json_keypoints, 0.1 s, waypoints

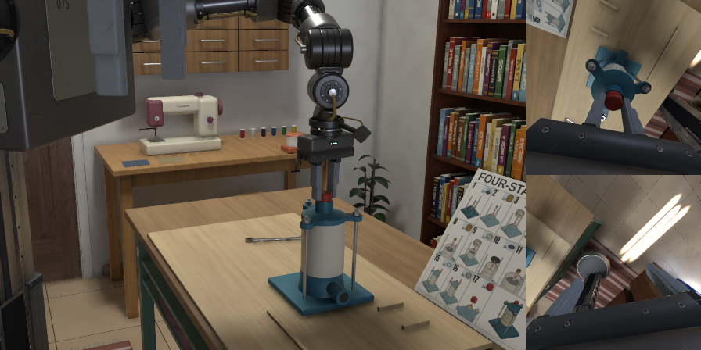R 425 -434 537, 0 0 -100, 0 -100 0, 110. L 494 260 237, 0 0 -100, -69 -73 0, 29. Base. Camera 621 -880 579, -21 94 -26, 98 22 0
{"right": {"points": [424.9, -433.7, 656.9, 425.0, -368.7, 536.9, 424.9, -498.7, 536.9]}, "left": {"points": [494.5, 260.5, 357.1, 477.5, 242.5, 237.2, 511.2, 278.0, 237.1]}, "base": [0.0, 0.0, 0.000]}

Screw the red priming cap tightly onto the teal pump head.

{"right": {"points": [424.6, -434.9, 657.0, 424.7, -369.8, 537.1, 424.7, -499.8, 537.0]}, "left": {"points": [494.1, 258.5, 358.0, 472.5, 255.2, 237.9, 517.0, 261.7, 238.1]}, "base": [0.8, 0.1, -0.001]}
